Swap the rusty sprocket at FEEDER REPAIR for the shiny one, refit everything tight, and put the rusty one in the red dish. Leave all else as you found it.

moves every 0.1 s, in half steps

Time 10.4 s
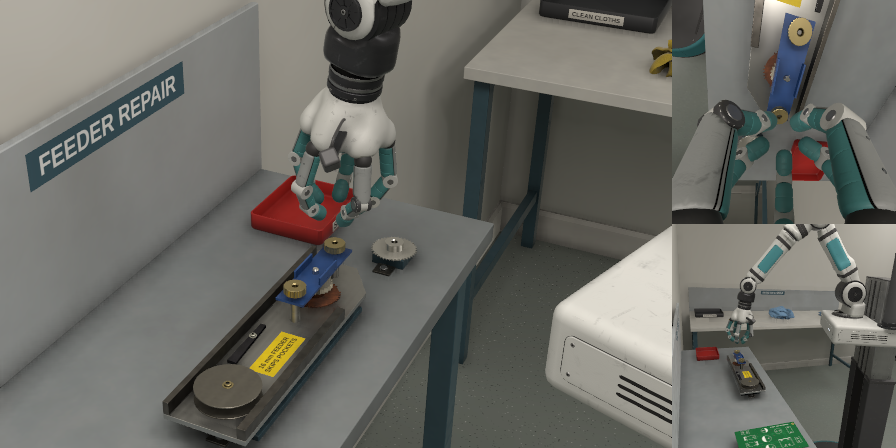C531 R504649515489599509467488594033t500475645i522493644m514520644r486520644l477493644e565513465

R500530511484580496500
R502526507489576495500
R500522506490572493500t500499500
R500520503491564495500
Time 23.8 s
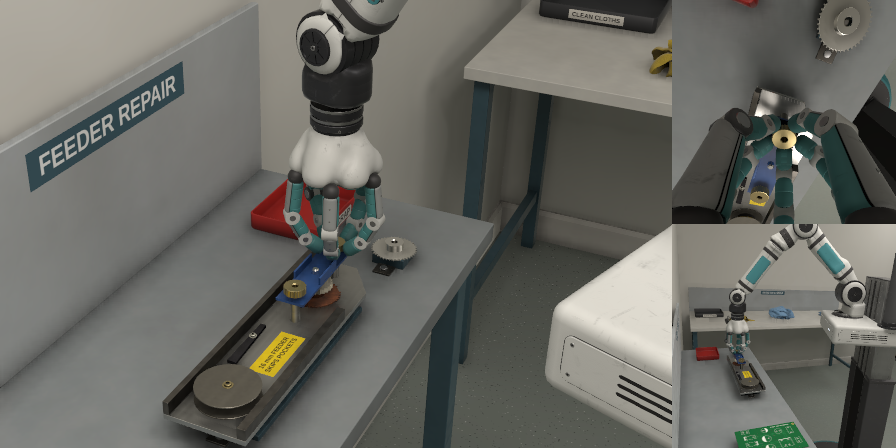C531 R504662516500600500544500410023t500480647i519494647m511516646r489516647l481495646e556522474

R503498500500600500500t500497500i503499500m502503500r498502500l497498500
R503498500500604500500t500496500r498503500l497499500
R503498500500604500500m501502500r498502500l498500500
R503498500501604501500m501500500l499500500
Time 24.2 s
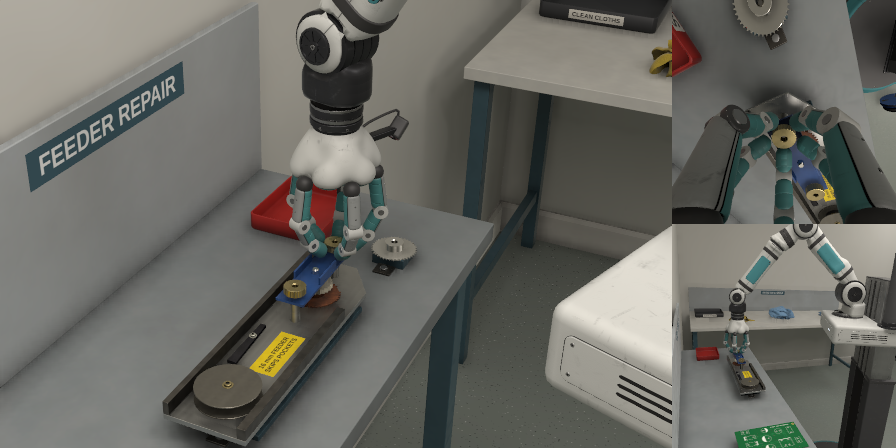C531 R504662516500600500469500405029t500477647i522494647m513519646r487518646l479493646e556522474

R503498500501604501500m501500500r499501500
R503498500500602500500
R503498500500602500500r500501500
R503500500500604500500
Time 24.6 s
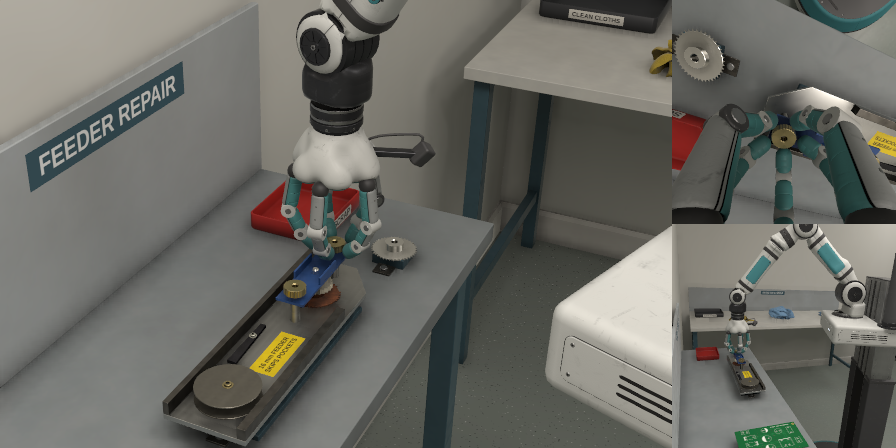C531 R504662516500600500411500454031t500476647i522494647m514519646r486519646l478493646e556522473

R503498500499604501500
R503498500499604501500
R503498500500604500500
R503498500500604500500
